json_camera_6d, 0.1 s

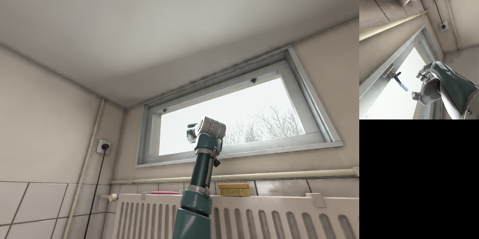R 104 72 650, 49 1 87, -85 24 48, 35, tips 15 21 125, 21 72 125, 4 72 126, -13 72 122, -27 74 110. Camera 1745, 0 -90 44
{"arm": {"position": [0.104, 0.072, 0.650], "rotation": [0.200, 0.971, -0.127, -0.847, 0.237, 0.476], "gripper": 0.035, "thumb": [0.015, 0.021, 0.125], "index": [0.021, 0.072, 0.125], "middle": [0.004, 0.072, 0.126], "ring": [-0.013, 0.072, 0.122], "little": [-0.027, 0.074, 0.110]}}

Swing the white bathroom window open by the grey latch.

{"arm": {"position": [0.108, 0.074, 0.655], "rotation": [0.200, 0.971, -0.132, -0.847, 0.239, 0.475], "gripper": 0.034, "thumb": [0.015, 0.023, 0.125], "index": [0.021, 0.070, 0.125], "middle": [0.004, 0.070, 0.126], "ring": [-0.013, 0.072, 0.122], "little": [-0.027, 0.073, 0.110]}}
